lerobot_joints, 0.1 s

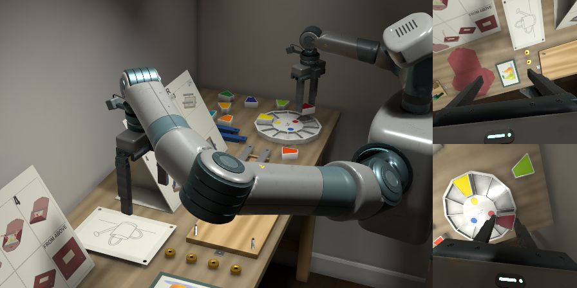R joints 70 74 -64 86 -96 96 31, 551 -617 70, 0 0 -100, -36 -93 0, 53. L joints 137 63 -121 106 113 -97 39, 515 423 279, 0 0 -100, 0 -100 0, 128. Torso joints 618. Base. Camera -204 1402 1052, 43 -77 -47, -87 -49 2
{"right_j1.pos": 69.8, "right_j2.pos": 74.0, "right_j3.pos": -63.7, "right_j4.pos": 85.8, "right_j5.pos": -96.2, "right_j6.pos": 96.2, "right_j7.pos": 31.2, "right_grip.pos": 41, "left_j1.pos": 137.4, "left_j2.pos": 62.7, "left_j3.pos": -120.6, "left_j4.pos": 105.5, "left_j5.pos": 112.8, "left_j6.pos": -96.9, "left_j7.pos": 38.6, "left_grip.pos": 100, "t1.pos": 618.3, "forward.pos": 0.0, "left.pos": 0.0, "turn_left.pos": 0.0}

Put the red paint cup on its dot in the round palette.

{"right_j1.pos": 68.9, "right_j2.pos": 74.0, "right_j3.pos": -64.0, "right_j4.pos": 85.7, "right_j5.pos": -96.3, "right_j6.pos": 95.1, "right_j7.pos": 31.2, "right_grip.pos": 38, "left_j1.pos": 137.4, "left_j2.pos": 62.7, "left_j3.pos": -120.6, "left_j4.pos": 105.5, "left_j5.pos": 112.8, "left_j6.pos": -96.9, "left_j7.pos": 38.6, "left_grip.pos": 100, "t1.pos": 618.3, "forward.pos": -0.2, "left.pos": 0.0, "turn_left.pos": 0.0}
